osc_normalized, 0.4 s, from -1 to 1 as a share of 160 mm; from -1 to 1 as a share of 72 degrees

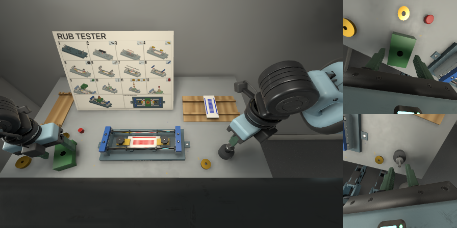R 344 -195 127, 1 -1 -100, 50 -87 1, 28. L 333 373 54, 0 0 -100, 33 -94 0, 72. Base. Head 0 56. Camera 169 0 514, 56 0 -83, 0 -100 0

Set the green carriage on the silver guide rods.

[0.000, 0.000, 0.000, 0.000, 0.000, 0.000, 0.49, -0.002, -0.002, -0.178, -0.010, -0.004, -0.007, -0.31, 0.000, 0.000, 0.000, 0.000, 0.000]
